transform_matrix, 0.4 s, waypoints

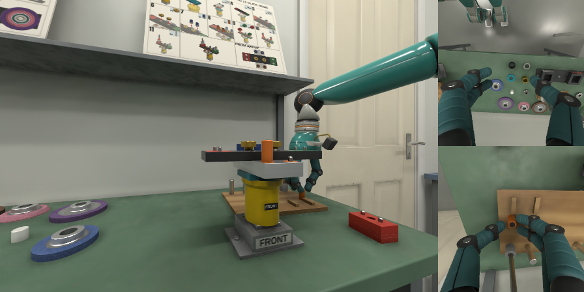R 498 -374 48, 1 8 -100, 5 100 8, 19, tips 0 -18 145, 12 17 147, -12 18 146. L 320 210 233, 0 -1 -100, 4 100 -1, 64, tips 0 41 145, 12 -40 147, -12 -40 147. Base. Head -18 0. Camera 185 -28 158, 95 -31 0, -31 -95 0
right matrix: -0.999 0.048 0.005 0.498 0.048 0.995 0.082 -0.374 -0.001 0.082 -0.997 0.048; gripper: 0.019; thumb: 0.000 -0.018 0.145; index: 0.012 0.017 0.147; middle: -0.012 0.018 0.146
left matrix: -0.999 0.043 0.003 0.320 0.042 0.999 -0.010 0.210 -0.003 -0.010 -1.000 0.233; gripper: 0.064; thumb: 0.000 0.041 0.145; index: 0.012 -0.040 0.147; middle: -0.012 -0.040 0.147
base: 0.000 0.000 0.000
head: -0.315 0.001

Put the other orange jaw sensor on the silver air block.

right matrix: -0.999 0.038 0.005 0.498 0.038 0.995 0.090 -0.374 -0.002 0.090 -0.996 0.042; gripper: 0.017; thumb: 0.000 -0.016 0.145; index: 0.012 0.015 0.147; middle: -0.012 0.016 0.146
left matrix: -0.998 0.055 0.006 0.320 0.055 0.998 -0.007 0.210 -0.006 -0.006 -1.000 0.233; gripper: 0.063; index: 0.012 -0.039 0.147; middle: -0.012 -0.039 0.147
base: 0.000 0.000 -0.001
head: -0.313 0.001
